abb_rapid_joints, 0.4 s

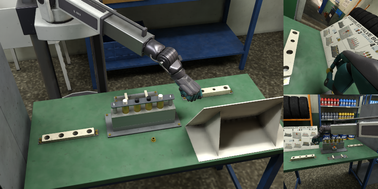R joints -40 81 200 7 -44 -12, 630 529 94, 2 1 -100, 67 75 2, 0, tips 18 34 104, 19 60 104, 7 32 71, -8 28 65, -17 31 57. Torso joints 715. Base. Camera 1531 130 1014, -72 14 -68, 21 98 -1
MoveAbsJ [-40.1,81.4,200.0,7.1,-43.8,-11.6], vmax, fine, tool0;
g_MoveTo 0.0;
Set_thumb [18.3,34.4,104.1];
Set_index [19.2,59.6,104.4];
Set_middle [7.0,31.6,70.8];
Set_ring [-7.8,28.0,65.2];
Set_little [-16.7,31.1,56.7];
Set_torso [715.0];
Set_base [0.0,0.0,0.0];

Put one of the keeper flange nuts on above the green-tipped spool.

MoveAbsJ [-35.7,86.8,155.4,2.9,-49.1,-4.8], vmax, fine, tool0;
Set_thumb [17.7,36.9,102.4];
Set_index [19.9,54.1,101.7];
Set_middle [7.0,32.5,70.1];
Set_ring [-7.8,29.1,63.3];
Set_little [-16.3,31.3,57.2];
